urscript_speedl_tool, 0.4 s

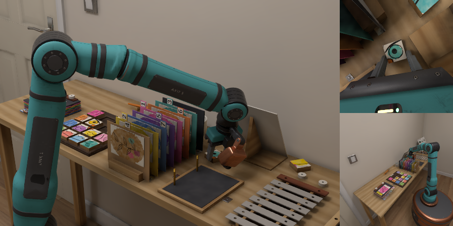R 160 794 1456, -15 94 30, 90 0 44, 53. Camera 817, 0 40 92, 100 0 0

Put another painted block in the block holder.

speedl(in_tool([0.000, 0.000, -0.002, 0.01, 0.00, 0.00]), a=5)
rq_move(164)
